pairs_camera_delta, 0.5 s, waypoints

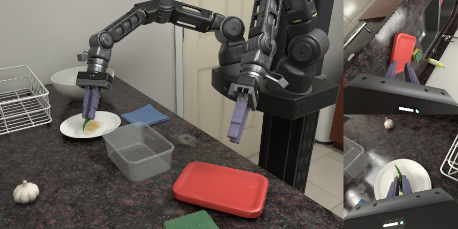R -275 3 1061, -12 97 -21, -98 -7 20, 11. L 157 54 806, -33 90 -28, -31 -38 -87, 27. Camera 492, -2 -91 -42

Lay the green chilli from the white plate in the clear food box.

R: position x=+42 y=-40 z=-76 rotation rx=-0.1 ry=-3.2 rz=-1.5 grip=-2 | L: position x=+0 y=+0 z=+0 rotation rx=+0.0 ry=+0.0 rz=+0.0
